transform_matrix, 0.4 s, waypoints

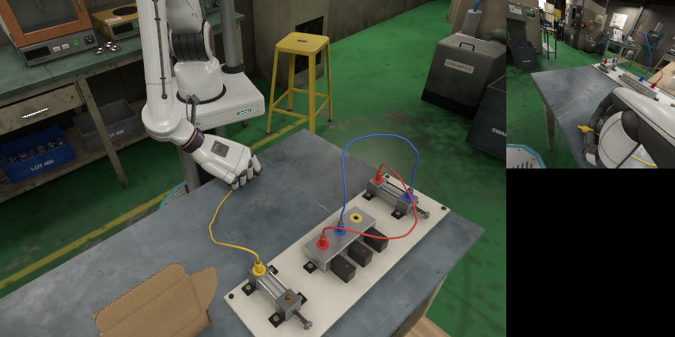R 420 9 820, -25 22 -94, 66 75 0, 0, tips 24 51 154, 26 78 156, 9 63 90, -14 59 80, -31 59 73. Base. Camera 1126 -182 1476, -72 23 -65, 36 93 -6
matrix: -0.712 0.658 -0.246 0.420 0.622 0.753 0.217 0.009 0.328 0.002 -0.945 0.820; gripper: 0.000; thumb: 0.024 0.051 0.154; index: 0.026 0.078 0.156; middle: 0.009 0.063 0.090; ring: -0.014 0.059 0.080; little: -0.031 0.059 0.073
base: 0.000 0.000 0.000

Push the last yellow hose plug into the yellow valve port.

matrix: -0.712 0.658 -0.245 0.420 0.622 0.753 0.217 0.009 0.327 0.002 -0.945 0.870; thumb: 0.028 0.079 0.139; index: 0.032 0.052 0.140; middle: 0.009 0.064 0.090; ring: -0.014 0.061 0.079; little: -0.030 0.059 0.074
